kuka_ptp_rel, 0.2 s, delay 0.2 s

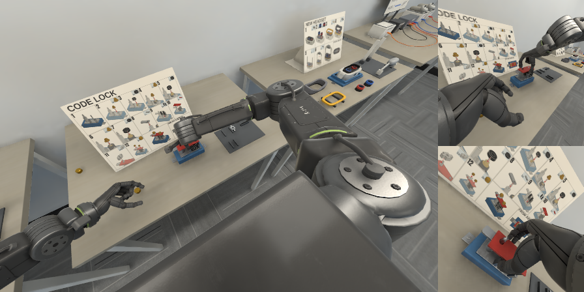R joints 72 38 -98 110 32 -74 83, 512 -109 85, -1 -7 -100, 100 0 -1, 45, tips 12 11 104, 20 68 106, 5 68 106, -8 33 56, -18 33 50. L joints 75 69 -115 125 72 -4 52, 374 103 123, -26 -72 -64, -94 34 0, 25, tips 13 -14 104, 13 -66 106, 5 -36 62, -9 -34 56, -18 -33 50. Torso joints 760. Base. Camera 115 -36 619, 48 -29 -83, -52 -86 0

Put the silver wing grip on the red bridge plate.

R: PTP_REL {A1 4.73, A2 0.30, A3 -2.54, A4 1.47, A5 3.18, A6 0.14, A7 1.18}
R: GRIP(45.0)
L: PTP_REL {A1 -0.14, A2 0.00, A3 0.14, A4 -0.01, A5 -0.11, A6 -0.04, A7 0.07}
L: GRIP(24.9)
